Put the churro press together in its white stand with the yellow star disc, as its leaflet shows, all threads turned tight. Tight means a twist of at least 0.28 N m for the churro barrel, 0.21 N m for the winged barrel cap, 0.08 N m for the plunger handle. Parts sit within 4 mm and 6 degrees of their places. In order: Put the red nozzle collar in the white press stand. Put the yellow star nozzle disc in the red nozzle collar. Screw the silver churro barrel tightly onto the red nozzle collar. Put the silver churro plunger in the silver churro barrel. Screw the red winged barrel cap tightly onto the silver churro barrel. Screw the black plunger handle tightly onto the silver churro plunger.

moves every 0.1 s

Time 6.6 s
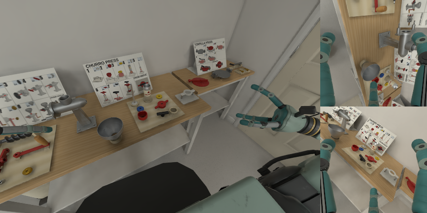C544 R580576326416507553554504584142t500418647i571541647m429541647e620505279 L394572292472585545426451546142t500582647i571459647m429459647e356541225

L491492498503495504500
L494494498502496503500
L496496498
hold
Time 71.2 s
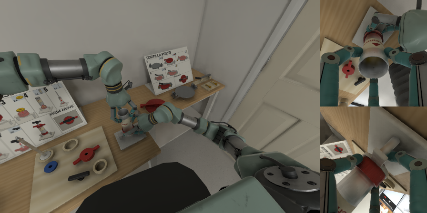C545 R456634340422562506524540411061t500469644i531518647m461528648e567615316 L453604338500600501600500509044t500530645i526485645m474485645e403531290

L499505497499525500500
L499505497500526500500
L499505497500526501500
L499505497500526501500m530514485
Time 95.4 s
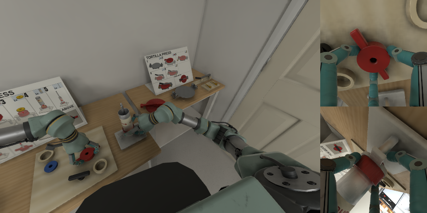C545 R457633340421562505525539411062t500465646i531518647m463526648e568615316 L406642310500600499427500569056t500535646i531482646m469482646e365559259

Re500499500 L502463500500499500500e500476499
L503446501500498500500
L507433502500494500500
L512425505500489500500
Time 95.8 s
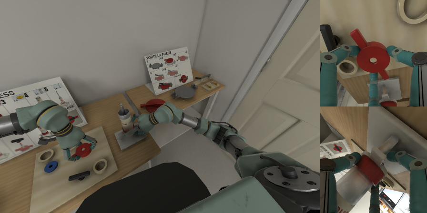C545 R457634340421562505525539411062t500465646i531518647m463526648e569615316 L407628310500600500426500567056t500535646i531482646m469482646e364551258

L519423510500482500500
L526425514500475500500
L534429519500468500500
L540434523500461500500
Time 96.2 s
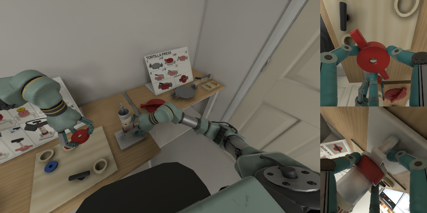C544 R462631342422562506524539411062t500465646i531518647m463526648e573612317 L418602317500600500412500548056t500535646i531482646m469482646e372536264

L546440526500455500500
L550446529500451500500
L552450530500448500500
L553454530500447500500
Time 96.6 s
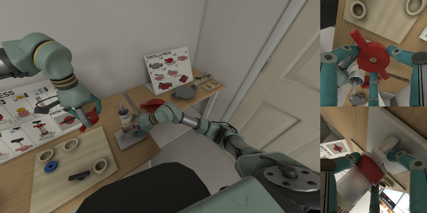C545 R457634340421562505525539411062t500465646i531518647m463526648e568615316 L428587324500600500400500498056t500535646i531482646m469482646e380529272

L552455530500447500500
L552456530500447499500
L550465529500450499500
L545483526500454500500
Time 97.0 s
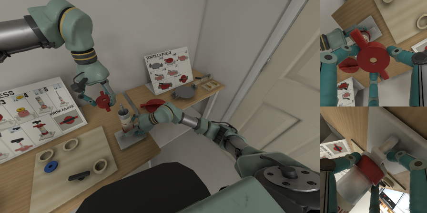C545 R457634340421562505525539411062t500465646i531518647m463526648e568615316 L444573333500600500418500443056t500535646i531482646m469482646e396522283

L535502519500465500500
L522517511501478500500
L510519505501489500500
L503514501
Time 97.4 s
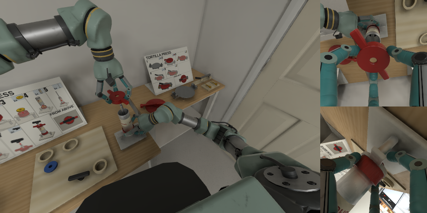C544 R461631342421562506524539411062t500465646i531518647m463526648e572612317 L457573341500600500439500421056t500535646i531482646m469482646e408523291

hold
hold
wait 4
L500498498
hold
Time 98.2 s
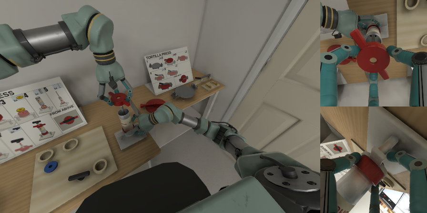C545 R457634340421562505525539411062t500465646i531518647m463526648e568615316 L453578339500600500440500420056t500535646i531482646m469482646e404526289

hold
L500499498500498500500
L501501498500496500500
L501502497500494500500
L502502497500492500500
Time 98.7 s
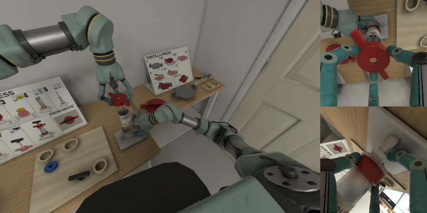C545 R457634340421562505525539411062t500465646i531518647m463526648e568615316 L453578339500600500443500418056t500535646i531482646m469482646e404527289

L502503497500493500500
L501504498
L501505498
L500506498
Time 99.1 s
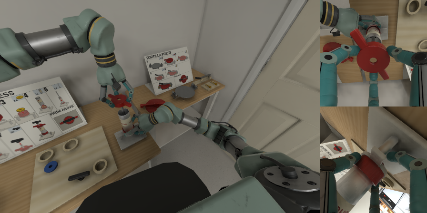C545 R457634340421562505525539411062t500465646i531518647m463526648e568615316 L453579338500600500447500415056t500535646i531482646m469482646e403528289

L500506498
L500506499
L501506499
L501506499
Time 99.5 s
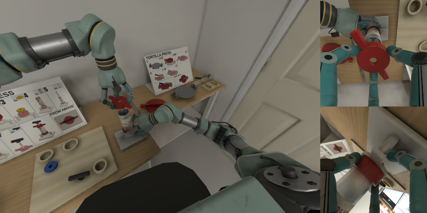C545 R457634340421562505525539411062t500465646i531518647m463526648e568615316 L453582338500600500448500415056t500535646i531482646m469482646e403530290

L501506499
L500506498
L500506498
L500506498
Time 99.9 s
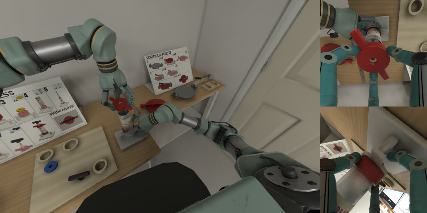C545 R457634340421562505525539411062t500465646i531518647m463526648e568615316 L453584338500600500448500415056t500535646i531482646m469482646e403531290

L500506499
L500506499
L501506499
L501506499
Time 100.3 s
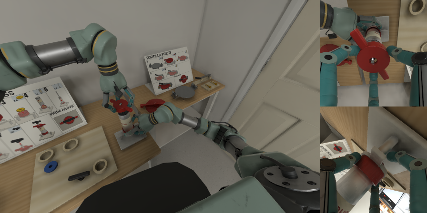C545 R457634340421562505525539411062t500465646i531518647m463526648e568615316 L453587338500600500448500415056t500535646i531482646m469482646e402533290

L501506499
L501506498
L500506498
L500506498
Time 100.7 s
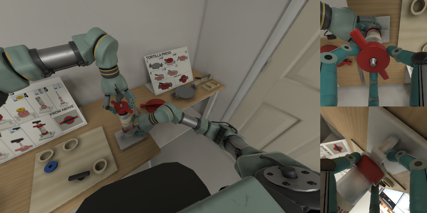C545 R457634340421562505525539411062t500465646i531518647m463526648e568615316 L454589338500600500448500415056t500535646i531482646m469482646e402534291

L500506499
L500506499
L501506499
L501506499
